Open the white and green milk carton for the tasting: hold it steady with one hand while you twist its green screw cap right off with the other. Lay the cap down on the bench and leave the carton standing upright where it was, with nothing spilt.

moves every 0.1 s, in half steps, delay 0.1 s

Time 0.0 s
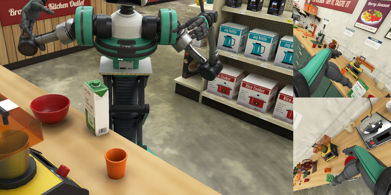C528 R397573536563527427424543451096t515488623i521606624m504606625r487607622l472604602e354623611 L535571522416530454463530588096t515512623i521394624m504394625r487393622l472396602e588641598

hold
Lt500501499i500498499
Lt500508497i500491496m500495498r500498499
Lt499515492i500484491m500490494r500492495l499495497
Lt501520487i500479485m500482487r500485490l499489492
Lt501517487i500484488m500482486r500483488l498483485
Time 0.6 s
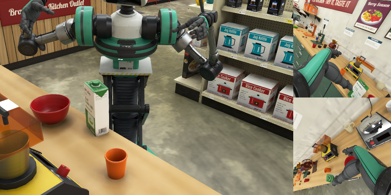C528 R397573536563527427424543451096t515488623i521606624m504606625r487607622l472604602e354623611 L535571522416530454463530588096t515520620i521388622m504389623r487390620l472394602e588641598

Lt500510491i500490490l499487488
Lm500493495r500492494
Lt499501498i500498497r500494495l499496495
Lt500500499l499497496
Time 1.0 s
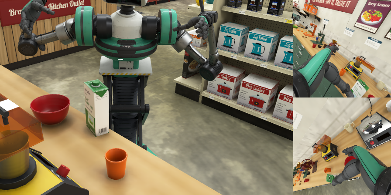C528 R397573536563527427424543451096t515488623i521606624m504606625r487607622l472604602e354623611 L535571522416530454463530588096t515536607i521371608m504371609r487373608l470378588e588641598

R502508484 L492504498
R506522460 L483512496504498499500
R515538438 L473520491506496499500
R525546424 L466524490506496499500
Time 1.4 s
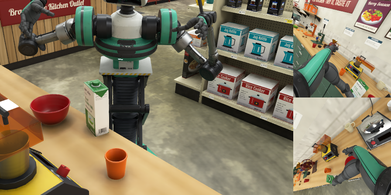C528 R397574533563527427424543451096t515488623i521606624m504606625r487607622l472604602e354623611 L534572521416530454463530588096t515536606i521371607m504370608r487369604l470377586e588641598

R539548417t500506501i500494501m500494500r500494500l500496502 L462528489508496500500
R551546418t500511501i500489501m500488500r500488500l500491504 L458530488511496498500
R564542425502500500500t500512501i500488501m500488500r500488500 L454534487511494498500
R571536435503500503500t500512500i500488500m500488500r500488500 L452536486511494498500
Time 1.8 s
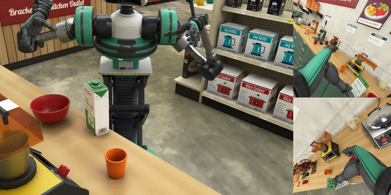C528 R404584515563527427424543451090t515494624i521599626m504600625r488600622l472600605e353618610 L525578519418534454460524588096t515536606i521371607m504370608r487369604l470377586e588640597

R566526448509498513500t500512500i500489500m500488500r500488500l501495503 L452534484511496498500
R554514464520496521500t500512500i500489500m500488500r500488500l501490503 L451534482511496498500
R545508474524494528500t500512500i500489500m500488500r500488500l500485502 L451536482511494498500
R545506478526494529500t500501500i500499500m500499500r500495500l500490501 L450536484511494498500
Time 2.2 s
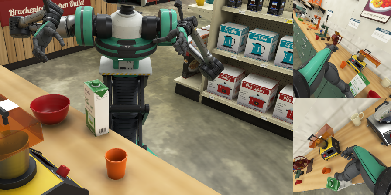C528 R418591504562538431422541452060t515509624i521584626m504584625r488584622l473591608e350596601 L515586516420538453457517588096t515536606i521371607m504370608r487369604l470377586e587639592

R546504478526494529500t501513498i500494499m500497499r500495500l500493500e539382448 L451536488511494498500
R546502478525494531500t500501500i500496500m500497500l500498500e550392446 L451536488511494498500m500501501r500501501l500500499
R548504479525492531500t500503500i500495500m500495500r500497500l500497500e558404446 L450536486509494498500t500494506i500506506m500507506r500506506l502506507
R548502479526492529500i500499500m500499500l500498500 L451534482509496498500t500488510i500511510m500512510r500512510
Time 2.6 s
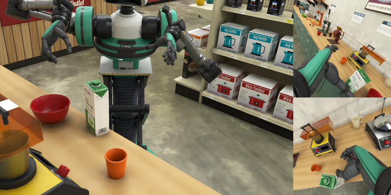C528 R427593499554562443416532456042t516520624i521576625m504578625r488577622l473579609e358571590 L505594513423542453453511587096t515536606i521371607m504370609r487369604l470378587e582639584

R548504481526494529500t501517497i500492498m500497499 L451534482511496498500i500512510m500513510r500513510l501505505
R549504483526494529500t500501500i500499500m500498500 L451536482510494500500t500491506i500507505m500506504r500507504l500505504
R549504483526494529500t500507499i500496500m500496500 L451534482510494500500t500497503m500501500r500504503l500504503
R551504484524492528500t499492501i500504501m500500501e581462446 L453532482511494498500t500496501i500507502m500503500
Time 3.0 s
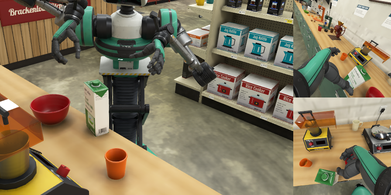C528 R437595496541582459413522457031t516527623i521571624m504575625r488575622l473577609e373554579 L494601509425546453450505586096t515524616i521382617m504383619r487382615l472385594e574641577

R551504484524492528500e577484438 L457530483509496498500t500506495i500502501m500502501
R549506483524492528500e570514424 L463526483506498499500t500501499m500502502
R549508485521492526500i500501500e552566404 L471522485504498499500t500496502i500497499m500499500
R531506489514496518500e528608402 L480514489t500484506i500506502m500503500
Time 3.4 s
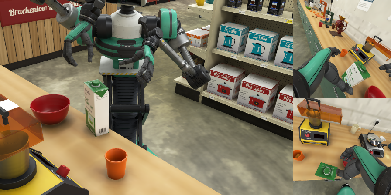C528 R447596493524595478411512455039t515520624i521574625m504574626r488575622l473577609e389551566 L485608505426550454447500585096t515525615i521385619m504384620r487384617l472387596e566642572

R506504493506500508500e509588436 L485510492t500501499i500500501m500501500
R495500497502502500500e499540477 L487506495t500503499i500499500m500500501
L488504499t500495502i500502501m500501501
L494504501t500501499i500500499m500499500
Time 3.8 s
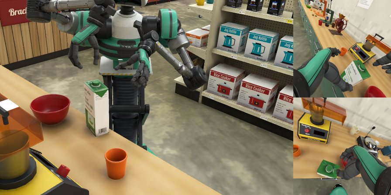C528 R450598491517598485411508455040t515519624i521574625m504575626r488575622l473577609e393566552 L482611503427550454446500584096t515520618i521386619m504385620r487384617l472387596e564643571

R500500502 Lt500503499
L500500498i500497499
Lt501502499
Lt500501499
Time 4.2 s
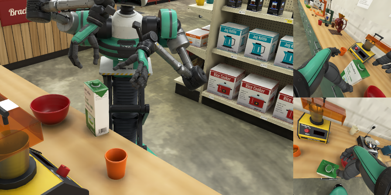C528 R450598492517597485411508455040t515519624i521574625m504575626r488575622l473577609e393566553 L481611503427550454447500585096t515520618i521386619m504385620r487384617l472387596e563643570

hold
Lt499500500
R500496502 L500498502t501500500
Lt500500501
hold
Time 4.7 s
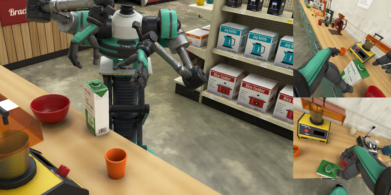C528 R450598492517597485411508455040t515519624i521574625m504575626r488575622l473577609e393566553 L481611503427550454447500584096t515521618i521385619m504384620r487384617l472387596e563643570

Lt499500500
R500500500
hold
R498500500
R492498500
R486496499500502500500
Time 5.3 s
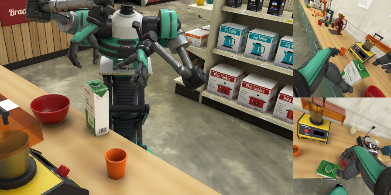C528 R450597492517597485411508455040t515519624i521574625m504575626r488575622l473577609e393566553 L481611503427550454447500585096t515521618i521385619m504384620r487384617l472387596e563643570

R482494500e488486514
R476492498500504498500e485480519
R469490499499506496500e480482522
R461490499499506496500e477482525
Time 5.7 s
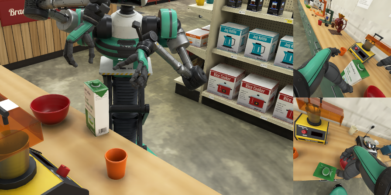C528 R445596491517597485410509457040t515519624i521574625m504575626r488575622l473577609e390564555 L481611503427550454447500585096t515521618i521385619m504384620r487384617l472387596e563643570

R455488499501506496500e474480531
R451486500501508494500e471478536
R446486503500508490500e468478539
R441486506501510488500e464480545
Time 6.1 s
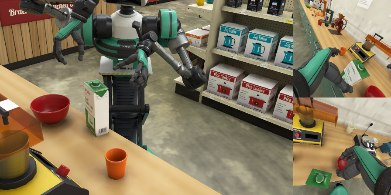C528 R436594491521597484409513461040t515519624i521574625m504575626r488575622l473577609e385560561 L480611503427550454447500585096t515521618i521385619m504384620r487384617l472387596e563643570

R436486507499510485500e463484549
R434488509500512482500e461488552
R432488510501512478500e459490558
R431488514500512473500e458494562
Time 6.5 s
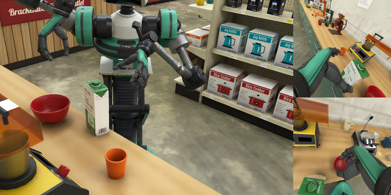C528 R423591493531593482408524469040t515519624i521574625m504575626r488575622l473577609e377557572 L481611503427550454447500585096t515521618i521385619m504384620r487384617l472387596e563643570

R434492517499512469500e456504563
R438494520496512464500e456510563
R442498519495512460500e455518565
R448500518496510456500e456526561
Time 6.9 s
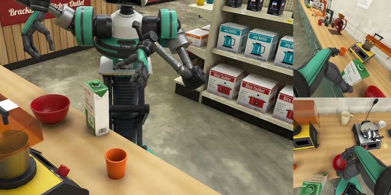C528 R410589496551583477414545476040t515519624i521574625m504575626r488575622l473577609e368557585 L480611503427550454447500585096t515521618i521385619m504384620r487384617l472387596e563643570

R459500517495508452500e459534558
R470500515492508449500e460542554
R481502512491506444500e461554548
R490500508490504440500e466560539
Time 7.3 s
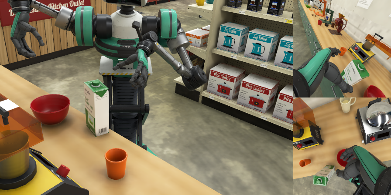C528 R403589499575558469434572477040t515519624i521574625m504575626r488575622l473577609e359564597 L480611503427550454447500585096t515521618i521385619m504384620r487384617l472387596e563643570

R501498504490502440500e470566530
R511492498490502440500e475570519
R518486494491502442500e481574503
R525482490492500447500
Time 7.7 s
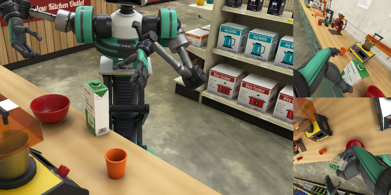C528 R404586499591518464471591472040t515519624i521574625m504575626r488575622l473577609e352578604 L480611503427550454447500585096t515521618i521385619m504384620r487384617l472387596e563643571

R532482487495498453500e491576479
R537488484498496465500e499576463
R546498482502492476500e507574448
R553514478505486489500e516566434
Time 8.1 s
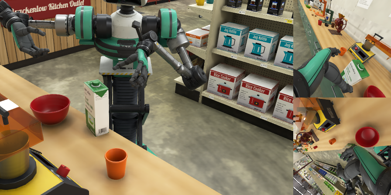C528 R410582497593491465498595469040t515519624i521574625m504575626r488575622l473577609e350594600 L480611503427550454447500585096t515521618i521385619m504384620r487384617l472387596e563643570

R568526475504480499500e525550422
R583538473506474510500e533536413
R596544478506468516500e540520411
R607546485504466524500e549506409
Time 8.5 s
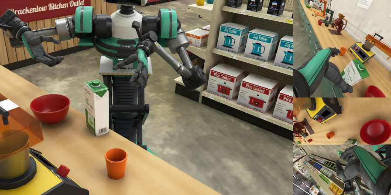C528 R426589491598491480504596473040t515519624i521574625m504575626r488575622l473577609e355605584 L480611503427550454446500584096t515521618i521385619m504384620r487384617l472387596e563643570

R611544492501464531500e554492412
R612540498499464537500e560476414
R606536503498466543500e565462419
R595530507495468546500e567450430
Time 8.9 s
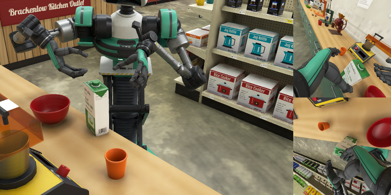C528 R446598491599510504491596474040t515519624i521574625m504575626r488575622l473577609e367604565 L480611503427550454446500584096t515521618i521385619m504384620r487384617l472387596e563643570

R583526508490472549500e569442439
R568520508489474553500e568436451
R556516507487478554500m500501500e565430462
R540508504485482554500e567426469
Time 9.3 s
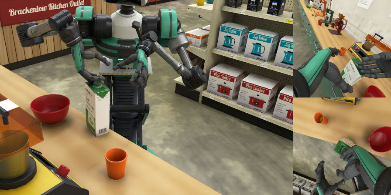C528 R464605493587544523465587465040t515519624i521574625m504574625r488575622l473577609e381593552 L480611503427550454446500584096t515521618i521385619m504384620r487384617l472387596e563643570

R527504500485486554500e562430480
R515498497485490554500e563432489
R506490493483494552500i500502500m500501500e558430498
R498482491482496547500e553438503
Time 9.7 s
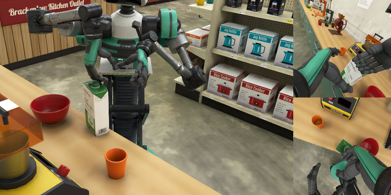C528 R469607492556579525437560451040t515519624i521574625m504574625r488575622l473577609e394577547 L481611503427550454446500584096t515521618i521385619m504384620r487384617l472387596e563643570

R490472489481500545500e550440508
R485470492481502543500e547444511
R485466492482502539500i500499500e542450514
R485464492484504533500m500499500e535458515
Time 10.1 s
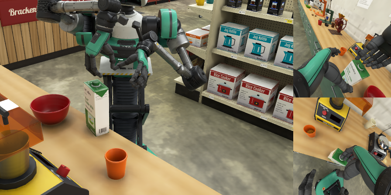C528 R466603490530594515423534445041t515519624i521575625m504575625r488575622l473577609e405565549 L480611503427550454447500585096t515521618i521385619m504384620r487384617l472387596e563643570

R485466494487504530500e532466514
R484468496488506526500e527470515
R486472497489504520500e521474513
R490476498492504517500e518480511
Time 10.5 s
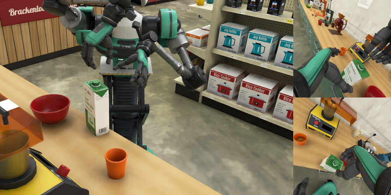C528 R461595488507600504416508446040t515519624i521574625m504574625r488575622l473577609e412557551 L481611503427550454447500584096t515521618i521385619m504384620r487384617l472387596e563643570

R492482498493502511500e513486507
R496488499496502507500
hold
hold
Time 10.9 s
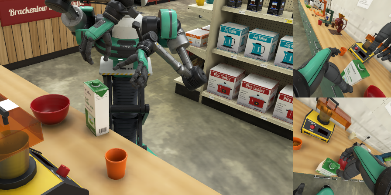C528 R460592488500600500415500447040t515519624i521574625m504574625r488575622l473577609e414554553 L481611503427550454447500584096t515521618i521385619m504384620r487384617l472387596e563643570

hold
hold
hold
R496518501e493496502 L474514488
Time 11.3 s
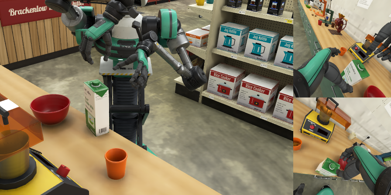C528 R460592488500600500415500447040t515519624i521574625m504574625r488575622l473577609e415554553 L480611503427550454447500585096t515521618i521385619m504384620r487384617l472387596e563643570

R492538500e488494505 L449530473500498502500
R490546498e487500503 L436538466
R490546498 L439540464500498500500
R492544498 L443538463
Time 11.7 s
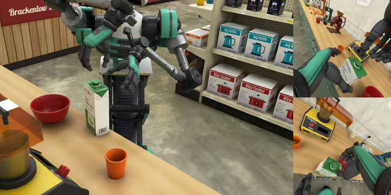C528 R458599488500600500415500447040t515519624i521574625m504574625r488575622l473577609e413553554 L470617498427550453446500584096t515521618i521385619m504384620r487384617l472387596e557644568

R494540499 L448536467t500498501i500504502m500503502r500504502l500504503
R496536501 L459528474t500492505i500509505m500508505r500510505l500509507
R500528502 L470520480t500489506i500512506m500512505r500513505l500511508e481498493
R500514502 L484512490t500489505i500512504m500512503r500512503l501510506
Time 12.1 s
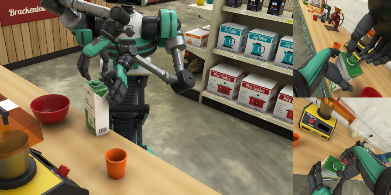C528 R457608487500600500415500447040t515519624i521574625m504574625r488575622l473577609e411556552 L460624491427550453446500584096t515517621i521391622m504390623r487391620l471393601e548646566

Lt500488502i500511502m500512501r500511501l501509505
Lt500494501i500496499m500512500r500511500l500508504
Lt500491502i500504501m500501500r500504500l500503501
Lt501474505i500516503m500502501r500502500
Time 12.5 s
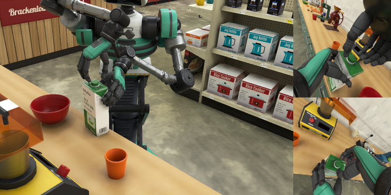C528 R457609488500600500415500447040t515519624i521574625m504574625r488575622l473577609e410557552 L459625490427550453446500584094t515509623i521396625m504404625r487405622l472405607e547645566

Lt502456502i499526503m500507501r500505500
Lt502452499i499523502m500510500r500508500
Lt501452498i499524501m500511500r500508500l499497499
R502500499 L500500498m500511499r501509500l499498499
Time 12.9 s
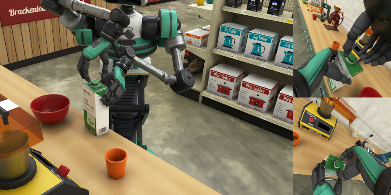C528 R457609488500600500415500447040t515519624i521574625m504574625r488575622l473577609e410557552 L459625490427550453446500584085t515503625i521403626m504404626r487405622l473408608e547645566

L501500496t501453497
hold
hold
hold
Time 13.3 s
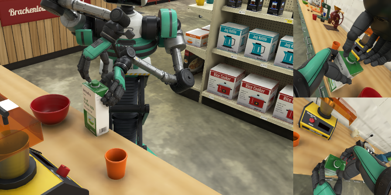C528 R457609487500600500415500447040t515519624i521574625m504574625r488575622l473577609e411557552 L459625490427550453446500584083t516503626i520404626m504405625r487406621l472406607e547645566

R497508495 L500506500t499453497i500523501m501510500r501509501
R494516492 L502510500
R496522493
R499524496 L500510498
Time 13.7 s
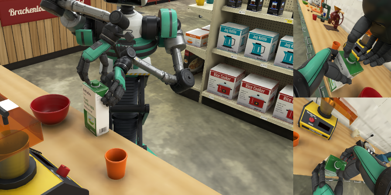C528 R457611487500600500415500447040t515519624i521574625m504574625r488575622l473577609e410557551 L459625490427549453446500584083t516503626i521404626m504405626r488406622l472406607e547646566

R500520498 Lt497454497r500508500
R499514498
R499508498
Rm500501500
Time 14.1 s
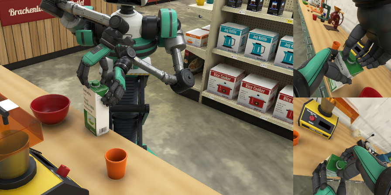C528 R457614486500600500415500447039t515519624i521574625m504573625r488575622l473577609e410559551 L459625490427549453446500584083t516503626i521404626m505405626r488406622l472406607e547646566

hold
Rm500502501
R500504498
R502500500
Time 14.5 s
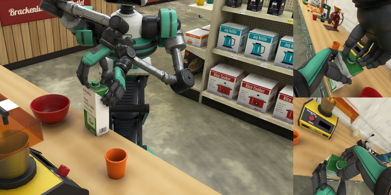C528 R457614487500600500415500447039t515519624i521574625m504573625r488575622l473577609e410559551 L459625490427549453446500584083t516503625i521404626m505405626r488406622l472406607e547646566

R501496502 Lt496454497r500509501
Rm500502501
Rm500501500
Rm500499500
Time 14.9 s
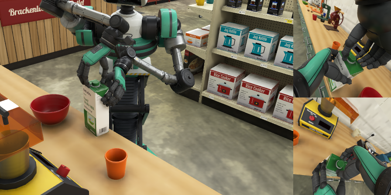C528 R457614487500600500415500447040t515519624i521574625m504575626r488575622l473577609e410559551 L459625490427549453446500584083t516503625i521404626m505405626r488406622l472406607e547646566

hold
hold
Lt495454497i500522501r500508500
hold
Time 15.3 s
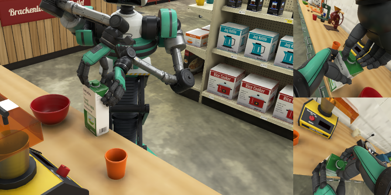C528 R457614487500600500415500447040t515519624i521574625m504574626r488575622l473577609e410559551 L459625490427549453446500584083t516503625i521404626m505405626r488406622l472406607e547646566

hold
hold
R499502498
Rt500502500i500498500m500497499r500497500l500497500
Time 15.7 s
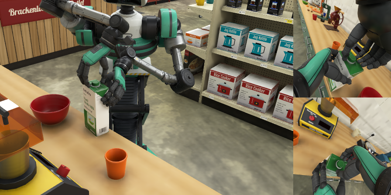C528 R457614487500600500415500447040t515519624i521574625m504574626r488575622l473577609e410559551 L459625490427549453446500584083t516503625i522404626m505405626r488406622l472406607e547646566

Rt500508500i500492500m500491499r500491500l500491500
Rt500511500i500489500m500488500r500488500l500488500 Lt495455498r501509501
Rt500511500i500488500m500489500r500487500l500488500
Rm500495500r500494500l500495500
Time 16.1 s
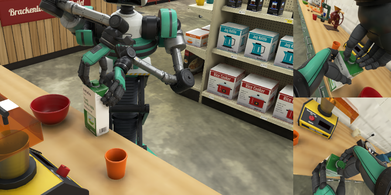C528 R457614487500600500415500447026t515526624i521567625m504566625r488567622l472569609e410559551 L459625490427549453446500584083t515503625i522404626m505405626r488406622l472406607e547646566

Rt500497500i500500499m500495500r500495500l500495500
Rt501509497i500494498m500498499r500496500l500496500
Rt503527491i499485495m501494497
Rt505541481i499478491m501491495
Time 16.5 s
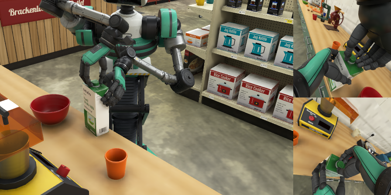C528 R456614487500600500415500447020t515527624i521563625m504561625r488558622l472560609e410559551 L459625491427549453446500584084t515503625i522405626m505405626r489406622l472406607e547646566

Rt506543479i498476490m501489495
Ri498474489m500488495l500499500
Rr500499500
hold
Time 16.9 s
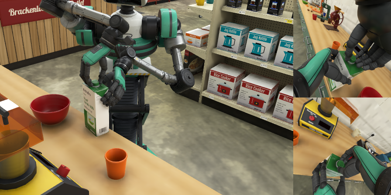C528 R457614487500600500415500447018t514530624i518564625m504561625r488557622l472559609e410559551 L459625490427549453446500584083t515503625i522405626m505405626r489406622l472406607e547646566

Rt506540480
Rt506538481i497476490
R499500496500492500500t506536483i497477491m502489496
R499502496500456500500t506535484
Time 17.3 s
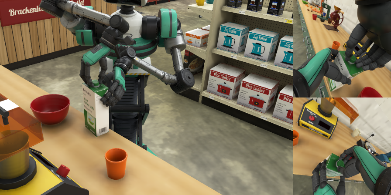C528 R457614487500600500415500447017t514530624i524563625m503561625r488556622l472558609e410559551 L459625490427549453446500584083t515503625i522405626m505405626r489406622l472406607e547646566

R499502496500416498500
R499502498500394498500t503535485i496478491m501491496
R499502498500394498500t498534485m500493496e406520531
R500502498500430500500t494533486i497479492m500495497
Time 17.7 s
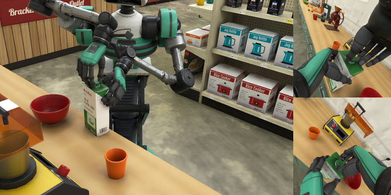C528 R456614487500600500458500409015t525530624i522564626m504557624r488556622l472558609e397559554 L459625490427549452445500584083t516503625i522404626m505405626r488406622l472406607e547646566

Rt489531486m500497498
Rt487529487 L500508498
R503502497502498499500t486528488i499479492m501496498 Lt494456498i499522501m500511500r500508501
hold
